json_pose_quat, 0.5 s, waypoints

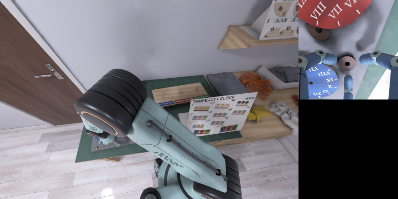R 224 423 22, 0 0 -100, -97 26 0, 47, tips 0 -31 132, 27 16 133, -27 16 132. Base. Head -7 56. Camera 40 201 733, 56 -7 -83, -13 -99 0
{"arm": {"position": [0.224, 0.423, 0.022], "rotation": [0.001, 0.607, -0.794, 0.001], "gripper": 0.047, "thumb": [0.000, -0.031, 0.132], "index": [0.027, 0.016, 0.133], "middle": [-0.027, 0.016, 0.132]}, "base": [0.000, 0.000, 0.000], "head": [-0.128, 0.973]}

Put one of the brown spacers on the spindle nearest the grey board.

{"arm": {"position": [0.224, 0.423, 0.006], "rotation": [0.000, 0.607, -0.794, 0.001], "thumb": [0.000, -0.032, 0.133]}}
